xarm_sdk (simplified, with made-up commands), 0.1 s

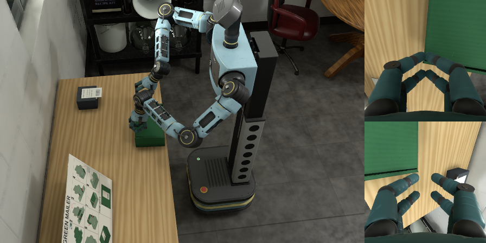R 487 -122 936, 57 0 -82, 82 1 57, 19, tips 18 -18 131, 19 18 131, -19 18 131, -19 -18 131. L 515 89 914, 21 0 -98, -98 -1 -21, 0, tips 19 6 130, 19 -7 130, -19 -6 130, -19 8 130. Base. Camera 437 1287 2395, -8 -63 -77, -99 12 1
right.set_servo_cartesian([486.8, -122.4, 936.3, 145.3, 0.4, 90.3])
right.set_gripper_position(147)
right.move_thumb(18.3, -17.8, 131.3)
right.move_index(18.6, 17.7, 130.8)
right.move_middle(-18.6, 18.0, 130.7)
right.move_ring(-18.6, -18.2, 131.2)
left.set_servo_cartesian([515.2, 89.4, 914.2, -167.9, -0.1, -89.2])
left.set_gripper_position(0)
left.move_thumb(18.6, 6.4, 130.3)
left.move_index(18.6, -6.8, 130.3)
left.move_middle(-18.6, -5.6, 130.1)
left.move_ring(-18.6, 7.5, 130.1)
base.move(0.0, 0.0, 0.0)

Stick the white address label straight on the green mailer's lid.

right.set_servo_cartesian([520.5, -145.5, 926.4, 138.7, 0.5, 90.2])
right.set_gripper_position(149)
right.move_index(18.6, 18.1, 130.9)
right.move_middle(-18.6, 18.3, 130.8)
right.move_ring(-18.6, -18.4, 130.9)
left.set_servo_cartesian([495.3, 63.0, 918.9, -177.3, 0.0, -92.8])
left.move_thumb(18.6, 3.4, 129.6)
left.move_index(18.6, -3.6, 129.2)
left.move_middle(-18.6, -1.4, 128.9)
left.move_ring(-18.6, 3.7, 128.9)
base.move(0.0, 0.1, 0.0)
